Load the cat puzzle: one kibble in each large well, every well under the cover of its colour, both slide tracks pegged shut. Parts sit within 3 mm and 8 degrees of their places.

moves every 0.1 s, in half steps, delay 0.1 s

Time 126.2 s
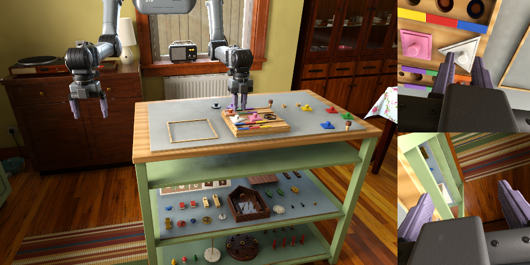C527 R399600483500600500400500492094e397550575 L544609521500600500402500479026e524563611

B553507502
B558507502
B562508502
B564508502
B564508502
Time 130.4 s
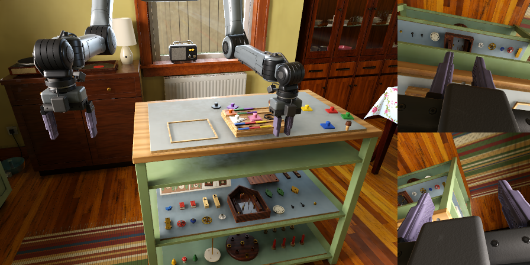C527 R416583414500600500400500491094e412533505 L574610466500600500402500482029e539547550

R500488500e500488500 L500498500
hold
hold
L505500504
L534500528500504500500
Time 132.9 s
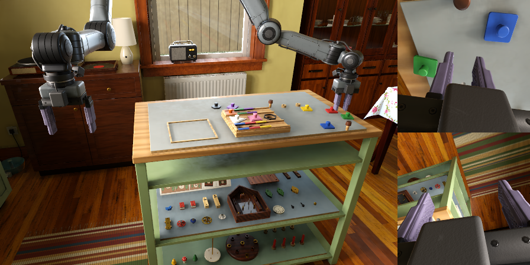C527 R416580414500600500400500491094e412530505 L659614535500600500400500507029e579533561

L560508546
L545512538501504498500e564436490
L526506523e536460490
L504504506e510488495
Le498502499
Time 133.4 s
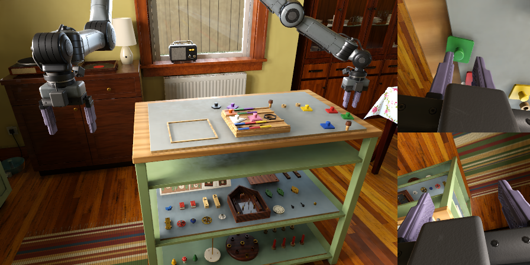C527 R416580414500600500400500491094e412530505 L674616546500600500401500511029e597516560

L497502501
hold
R500502500 L500500500e496508500
R500508500e500510500 Le492520503
R500514500e500516500 Le486530508
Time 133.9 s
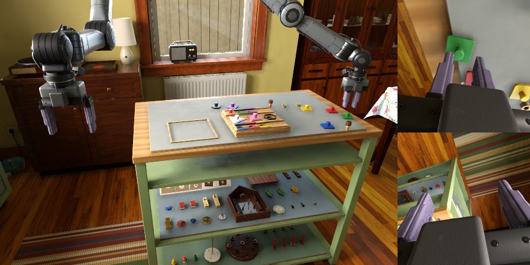C527 R416580414500600500400500491094e412530505 L674616547500600500401500511029e597517560

R500518500e500520500 Le484538509
R500522500e500524500 L500498500e483542506
R500526500e500528500 Le483546506
R500532500e500532500 Le483550504
R500536500e500536500 Le484552503
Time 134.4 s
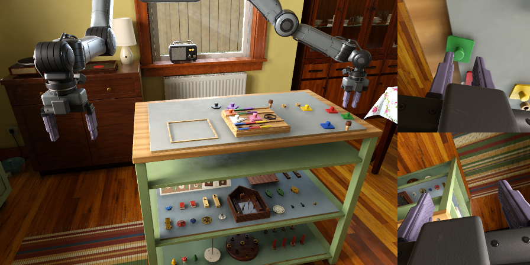C527 R416586414500600500400500491094e412536505 L674616547500600500401500511029e592527563

R500538500e500538500 Le487552501
R500538500e500540500 Le489550500
R500540500e500540500 Le490548498
R500542500e500540500 Le493546497
R500544500e500540500 Le493546495
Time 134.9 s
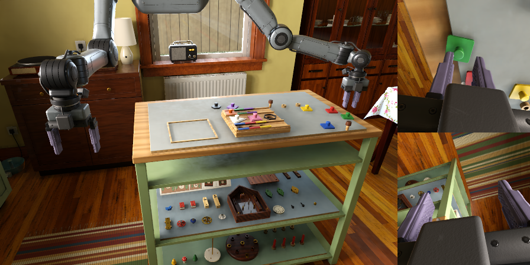C527 R416597414500600500400500491094e412546505 L674616547500600500401500511029e588541563

R500542500e500540500 Le494544493
R500542500e500540500 Le497544492
R500540500e500540500 Le497542490
R500536500e500540500 Le497542490
R500532500e500540500 Le499540491
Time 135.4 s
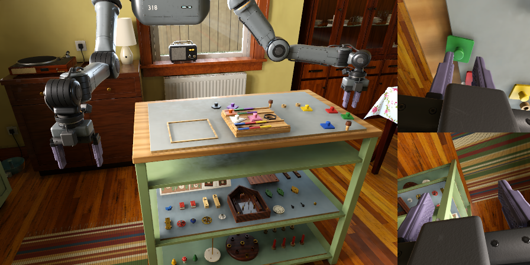C527 R416609414500600500400500491094e412558505 L674616547500600500401500511029e587554561

R500530500e500538500 Le500536489
R500526500e500530500 Le501528492
R500520500e500522500 L500502500e500520494
R500516500e500514500 Le501514496
R500512500e500510500
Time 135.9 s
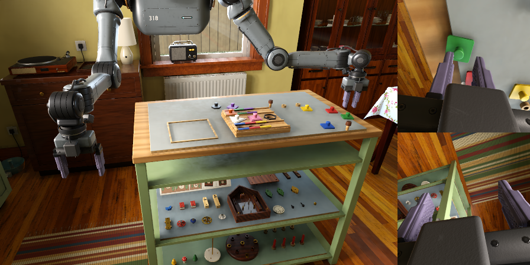C527 R416616414500600500400500491094e412566505 L674616547500600500401500511029e586563559

hold
hold
hold
hold
L510514508
L516524515500502500500
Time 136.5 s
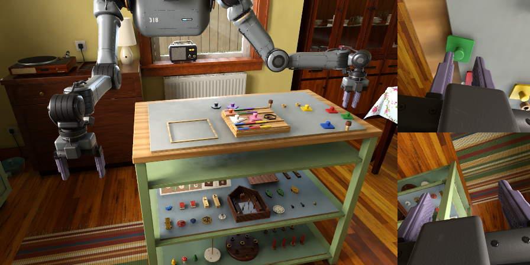C527 R416617414500600500400500491094e412568505 L674616547500600500401500511029e586564559

L513516511
hold
hold
L500500500
hold
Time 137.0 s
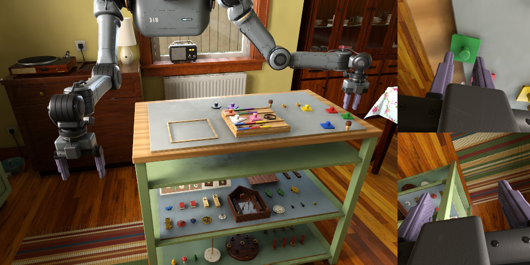C527 R416618414500600500400500491094e412568505 L676619548500600500401500512029e589562561

hold
hold
L502500501
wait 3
L498514499
L496526499499500502500
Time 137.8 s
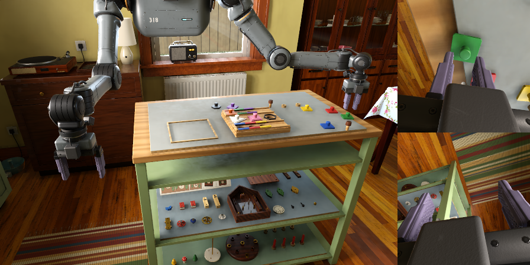C527 R416618414500600500400500491094e412568505 L677619549500600500401500512029e589562561

L496532500
L500528500500502500500
L500524500
L500518500
hold
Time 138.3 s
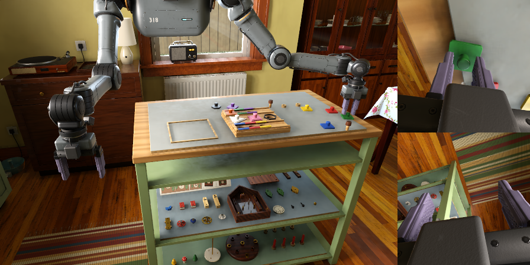C527 R416618414500600500400500491094e412568505 L676627549499600500401500513029e590562563

hold
L500500500500500500485
hold
hold
hold
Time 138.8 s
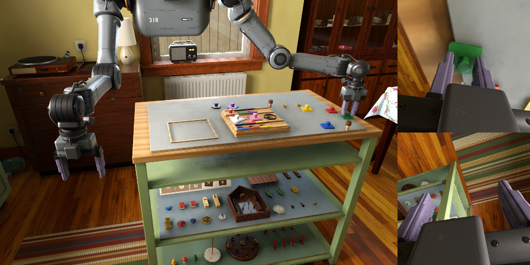C527 R416618414500600500400500491094e412568505 L676628549499600500401499513028e590562563

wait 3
L500500500500500500496
hold
hold
L500480500
L500456500
L500436500
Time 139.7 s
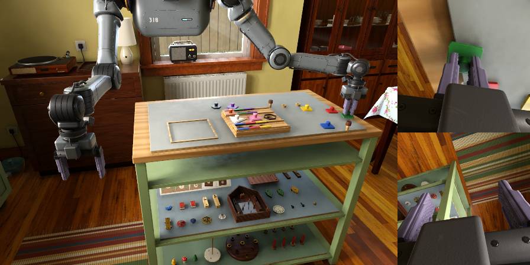C527 R416618414500600500400500491094e412568505 L676625549500600500401500513017e589562563

L500426500
L500438500
L500458500
L500480500
hold
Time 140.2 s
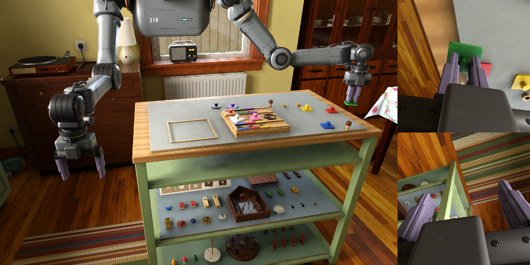C527 R416618414500600500400500491094e412568505 L676610549500600500401500513017e589562559

hold
B499500500
B493499500
B484498500
B472497499
B461495499
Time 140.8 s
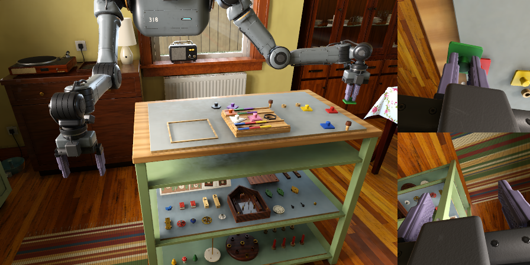C527 R415617418500600500400500491094e412568508 L675609553499600500401499513017e588562561

B452494498
B444493498
B439493498
B436493498
B436493498
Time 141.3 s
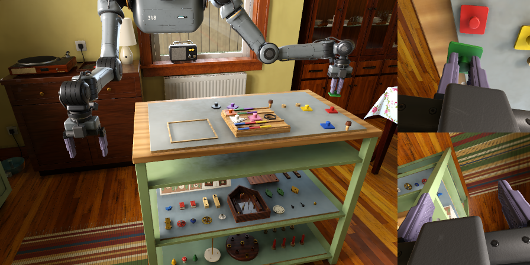C527 R408618448500600500400500491094e406568535 L669609580499600500401499514017e583562587

B437492499
B441493499
B447494498
B454495498
L501498496 B463495499
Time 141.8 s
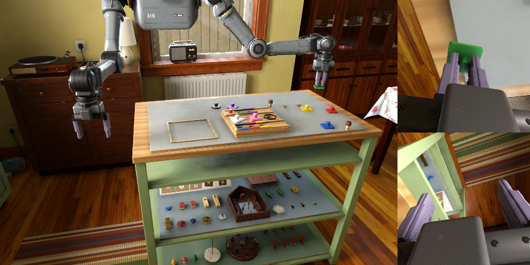C527 R400618481500600500400500492094e399568568 L662610611500600500401499514017e576562620

B474496499
B485498500
hold
hold
hold
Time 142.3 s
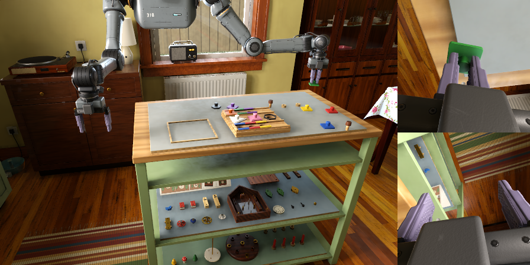C527 R398618491500600500400500492094e396568581 L660609621500600500401500515017e573562632

hold
hold
R500500500
hold
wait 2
R500492500e500492500 L500492500e500492500
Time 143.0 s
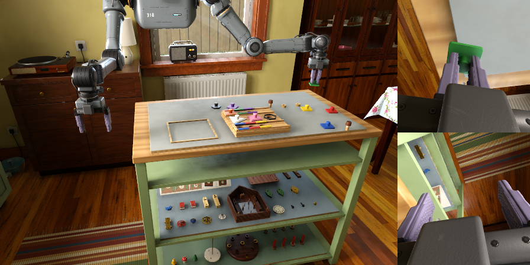C527 R398618490500600500400500492094e396568581 L660609621499600500401499515017e573562632

R500478500e500478500 L500478500e500478500
R500462500e500464500 L500462500e500464500
R500452500e500458500 L500452500e501458498
R500450500e500458500 L500450500e501456498
R500456500e500458500 L500454500e501458498
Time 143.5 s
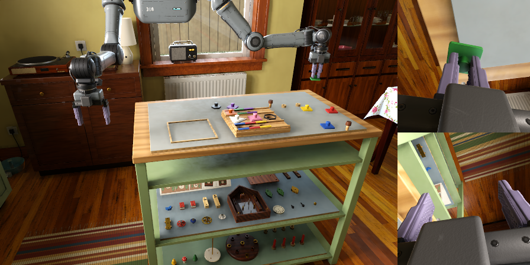C527 R398608490500600500400500492094e396561581 L660600621500600500401500515017e573555631

R500460500e500458500 L500458500e500458500
R500468500e500458500 L501468498e499460502
R500482500e500470500 L501484498e499472504
Le499490502
hold
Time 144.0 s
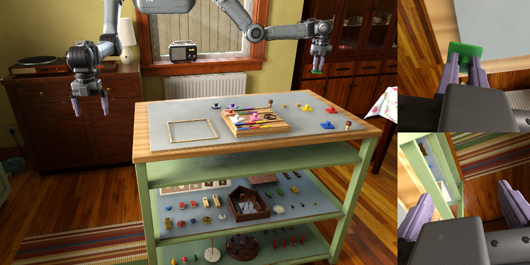C527 R398600490500600500400500492094e396550581 L660592620499600500401499515017e573544632

hold
hold
hold
B498495495
B494485483
B487472468
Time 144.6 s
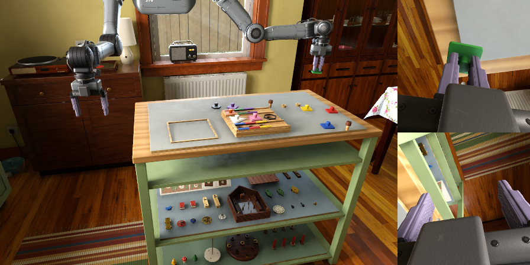C527 R397600491500600500400500493094e395550581 L660592620500600500401500515017e573544631

B481460455
B477452446
R497500501 L497502503 B474448441
B474447440
B476451444
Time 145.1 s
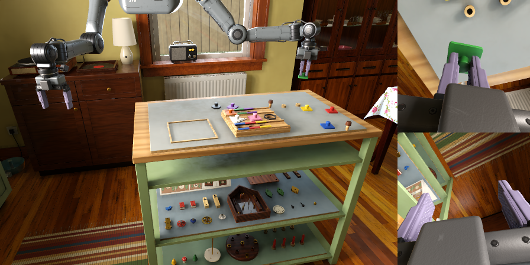C527 R349600512500600500400500510094e363550602 L630592594499600500405499532017e546544621

B479458451
B484467462
B491480477
B497493491
hold
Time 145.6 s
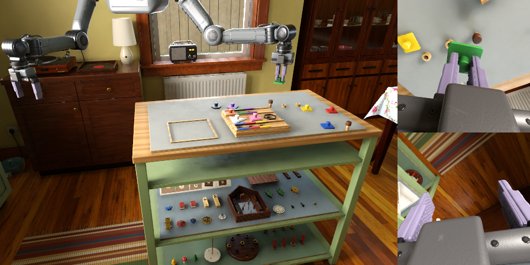C527 R307600542500600500403500526094e336550627 L597593576499600501412499547017e520545616

hold
hold
hold
hold
hold
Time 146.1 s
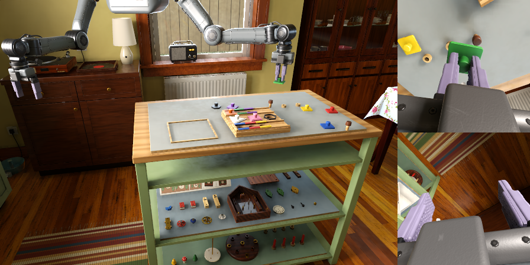C527 R307600541500600500403500526094e336550627 L598592575499600500412499547017e520544615

hold
L484512485497488501500
L466522470496474500500
L453532461496466500500
L450534458494464500500
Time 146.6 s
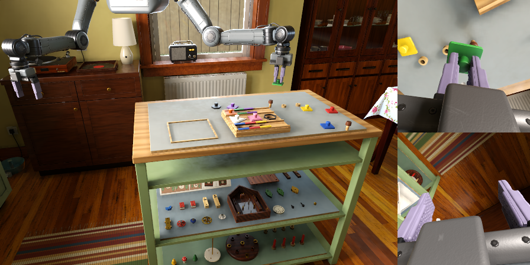C527 R308600541500600500403500526094e336550627 L595594572499600499408500538017e517546615

L450534456493464502500
L452534456493464502500
L454534459494462500500
L454538459494462500500
L457544462493462502500
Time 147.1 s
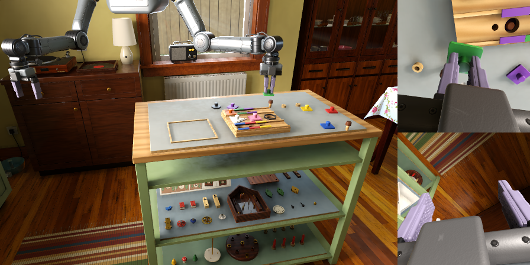C527 R307600541500600500404500526094e336550627 L582604561500600493400501504017e506553614

L463548467493464502500
L478548479496476500500
L492544493498490499500
L500526500
hold
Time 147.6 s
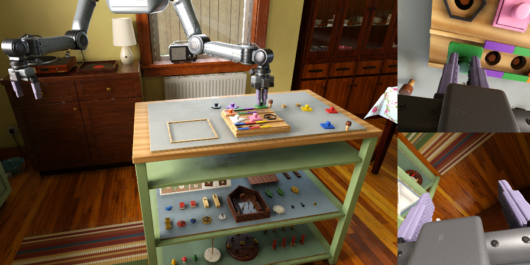C527 R307600541500600500404500526094e336550627 L574616554502599489402500479017e500555614

hold
hold
L502506501
L502514501
L501512503
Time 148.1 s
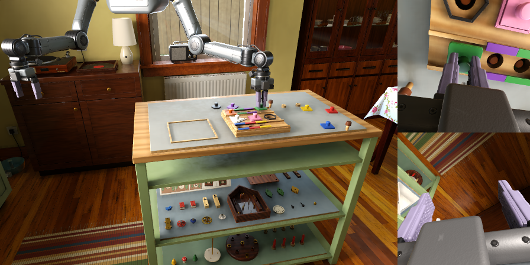C527 R307600541500600500404500526094e336550627 L574618554502599488402500479017e500555614

L499506504
L499504502
L499506502504500501500
L501506498514500503500
L501506496522500504500
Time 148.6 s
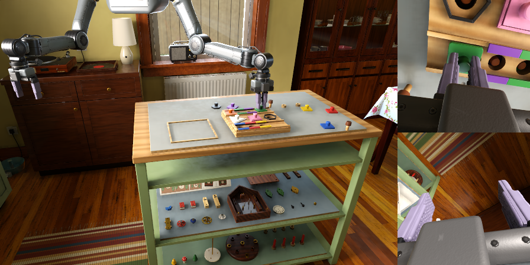C527 R307600541500600500404500526094e336550627 L574620554502600491402500479017e501555614

L501502498516500504500
L500500500
L500502500500500500500
L500500500
L500498500500500500510
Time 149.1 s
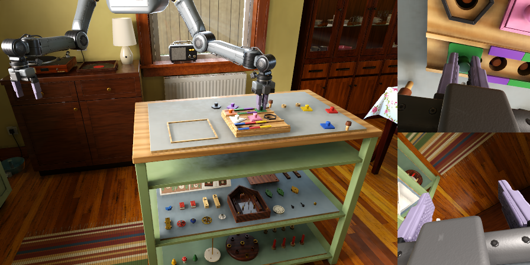C527 R307600541500600500404500526094e336550627 L574621554500600500402500479017e506552612

L500500500500500500504
L496500499
L482500496
L466500494
L449502489
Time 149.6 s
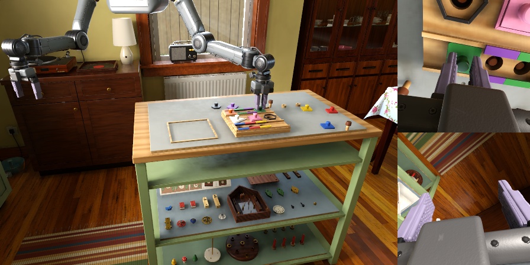C527 R307600541500600500403500526094e336550627 L571621553500600500402500479021e505553613

L437500487
L432500487
L437500487
L447500488
L457500490
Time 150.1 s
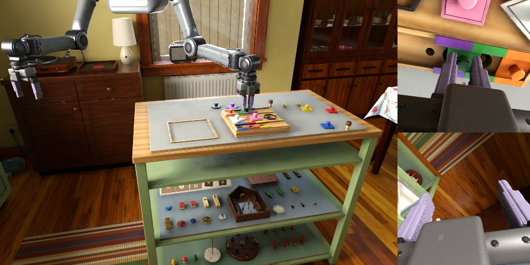C527 R307600541500600500404500526094e336550627 L555621550500600500402500479021e495558616

L468500494
L478502496
L490500498
L496500499
L500500500
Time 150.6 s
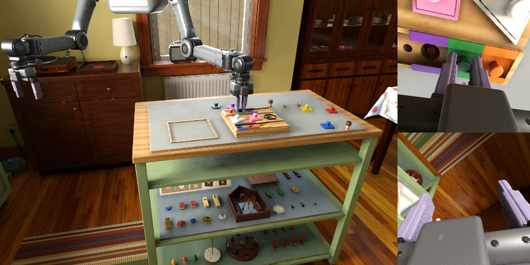C527 R307600541500600500404500526094e336550627 L548621548500600500402500479021e490560618

hold
L500500500500500500505
hold
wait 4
L500496500
L500474500
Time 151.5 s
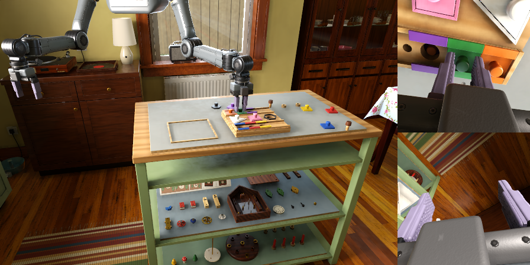C527 R307600541500600500404500526094e336550627 L548621548500600500402500479026e490560618

L500452500
L500446500
L500456500
L500476500
L500492500
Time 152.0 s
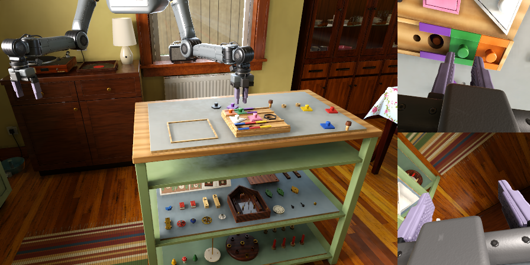C527 R307600541500600500404500526094e336550627 L548610548500600500402500479026e490560617

hold
L500500500
hold
hold
L501500498
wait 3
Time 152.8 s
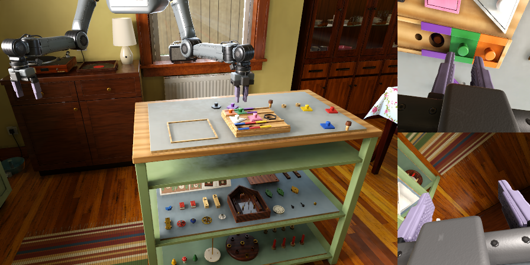C527 R307600541500600500404500526094e336550627 L548609548500600500402500479026e490560617

B501501501
B504505504
B511511510
B520519517
B527528525
B533535531
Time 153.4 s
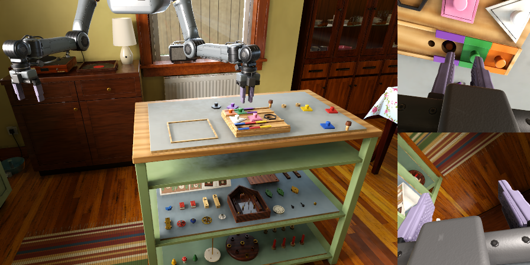C527 R316600530500600500403500523094e340550619 L557610546500600500403500475026e494560614

B538540535
B542544538
B544546540
B544547542
B543547541
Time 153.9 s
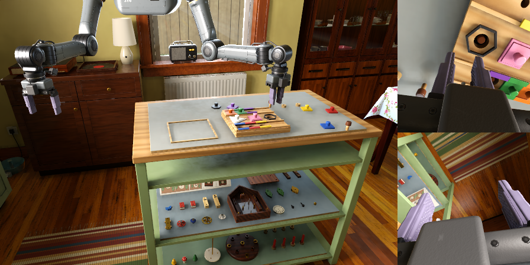C527 R355600491500600500400500508094e364550584 L591609541500600500408500461026e518560600

B542545539
L500500500 B539541536
B534535532
B528529526
B521522520
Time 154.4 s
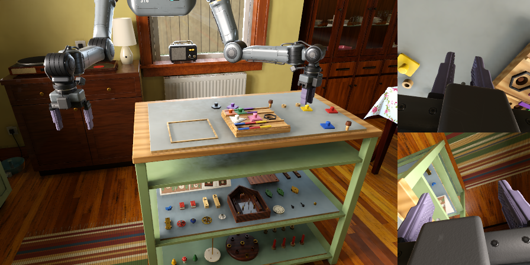C527 R397600458500600500400500495094e394550551 L624609540500600500414500449026e544560588

B513514513
B506505505
hold
hold
hold
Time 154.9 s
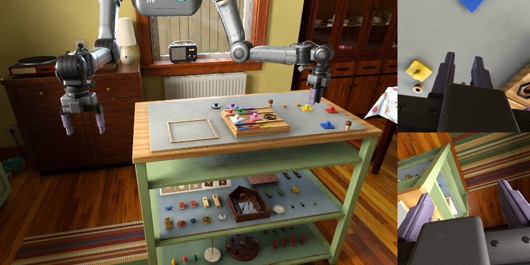C527 R406600452500600500400500492094e404550542 L630609541500600500416500446026e552560586

hold
hold
hold
L509506488500510500503
L518514475500522500500
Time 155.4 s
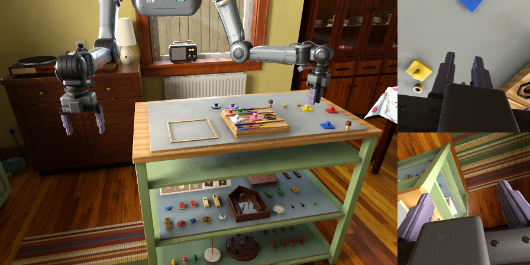C527 R406600452500600500400500492094e404550543 L631609541500600500415500447026e552560586

L523516466500528500500
L524518464500530500500
L524520464500532500500
L524520464500532500500
L527520463498532499500
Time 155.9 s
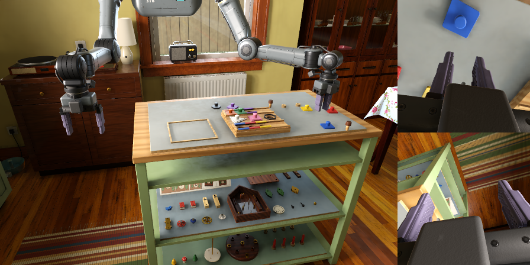C527 R406600452500600500400500492094e404550543 L637615532500600500404500473029e560555581

L526518465498530499500
L521516472500526500500
L515514478500522500500
L509508488
hold
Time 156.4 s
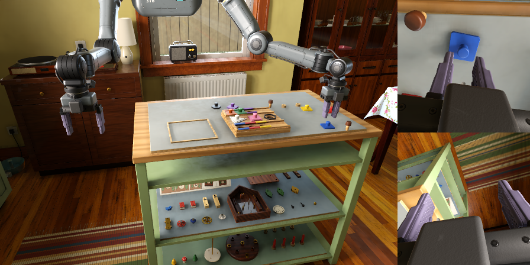C527 R406600452500600500400500492094e404550543 L642619524499600500400499497029e570548575

L500500500
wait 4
L498500499
hold
hold
hold
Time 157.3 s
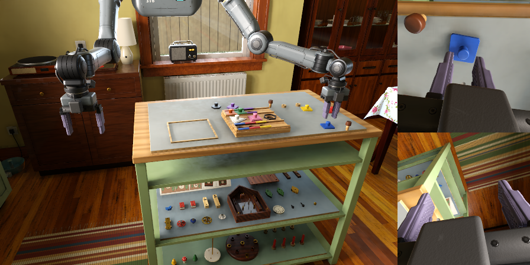C527 R406600452500600500400500492094e404550543 L642619524500600500400500497029e570547575

L502514501500502500500
L502526501
L500530500
L500528500501500498500
L500522500
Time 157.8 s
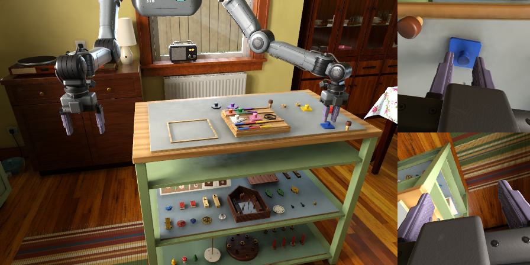C527 R406600452500600500400500492094e404550543 L642625524500600500400500498029e572546575

L500516500
hold
hold
L500500500500500500485
hold
hold
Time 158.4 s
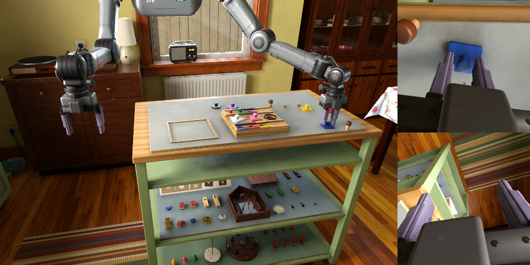C527 R406600452500600500400500492094e404550543 L642628524500600501400500498029e573545574

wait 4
L500500500500500500496
hold
hold
L500474500
L498446499
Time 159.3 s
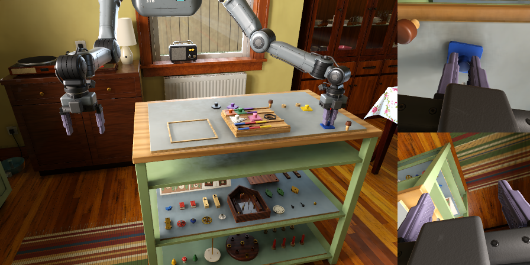C527 R406600452500600500400500492094e404550543 L642627524500600501400500498017e573545574

L484426496497498501500
L463422495496496500500
L433442492496494500500
L406470488496492500500
L394490488496492500500
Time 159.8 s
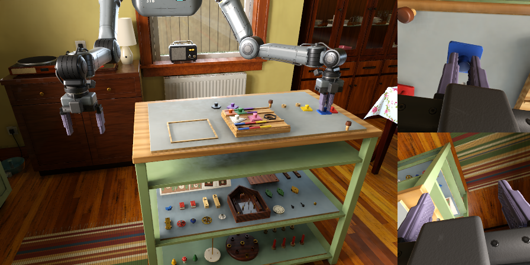C527 R407600452500600500400500492094e404550542 L632609522501600497400501494017e561553576

L392500487496492500500
L392502485496492500500
L392502485496492500500
L392502485494490500500
L394506486494492500500
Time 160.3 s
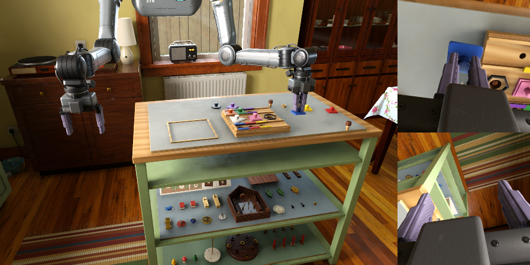C527 R406600452500600500400500492094e404550542 L603609518502600492401501486017e538563583

L401516486496492500500
L413526486496492500500
L447536493
L484538498497500501500
L500524500
